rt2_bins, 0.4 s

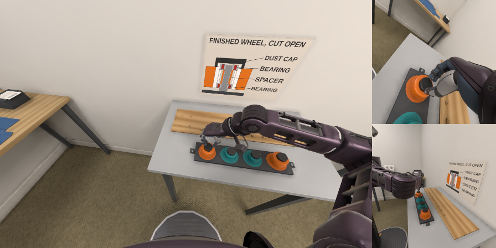R 399 -92 937, 1 1 -100, 42 91 2, 22, tips 12 19 106, 20 52 105, 6 53 105, -8 34 55, -18 33 50. Base. Camera 129 -2 1361, 66 1 -75, 1 -100 0

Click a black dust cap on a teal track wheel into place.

0 120 81 128 128 128 128 210 129 133 128 128 128 128 128 128 128 128 128 128 128 128 128 128 128 128
